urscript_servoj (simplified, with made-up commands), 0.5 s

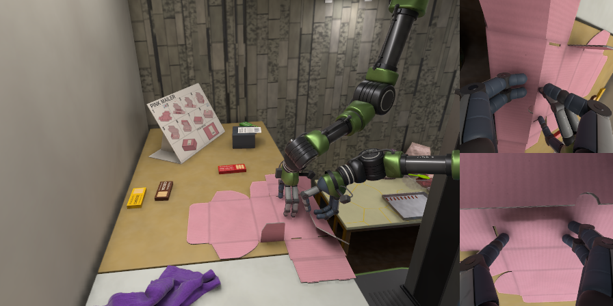R joints -26 14 65 -37 -94 -59, 522 -91 19, 9 1 -100, 1 100 1, 91, tips 0 -54 145, 12 57 146, -12 50 147. L joints -44 -11 86 -79 -42 -87, 471 13 45, 52 -1 -86, 86 0 52, 23, tips 0 19 129, 12 -22 134, -12 -21 133. Torso joints 755. Base. Camera 809 766 643, -11 -90 -43, -99 14 -4
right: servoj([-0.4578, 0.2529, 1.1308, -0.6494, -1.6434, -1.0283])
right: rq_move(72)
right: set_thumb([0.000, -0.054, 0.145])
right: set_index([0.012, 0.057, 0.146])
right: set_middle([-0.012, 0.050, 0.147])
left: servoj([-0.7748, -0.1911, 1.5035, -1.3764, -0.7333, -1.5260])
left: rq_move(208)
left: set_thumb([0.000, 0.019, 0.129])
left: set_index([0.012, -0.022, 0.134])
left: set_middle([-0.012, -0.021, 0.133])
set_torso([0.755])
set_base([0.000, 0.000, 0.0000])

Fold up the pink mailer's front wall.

right: servoj([-0.4594, 0.2525, 1.0989, -0.6540, -1.6217, -1.0080])
right: rq_move(102)
right: set_thumb([0.000, -0.045, 0.146])
right: set_index([0.012, 0.037, 0.148])
right: set_middle([-0.012, 0.050, 0.146])
left: servoj([-0.8961, -0.3203, 1.6808, -1.2280, -0.8672, -1.6207])
left: rq_move(202)
left: set_index([0.012, -0.019, 0.131])
left: set_middle([-0.012, -0.027, 0.135])
set_torso([0.754])
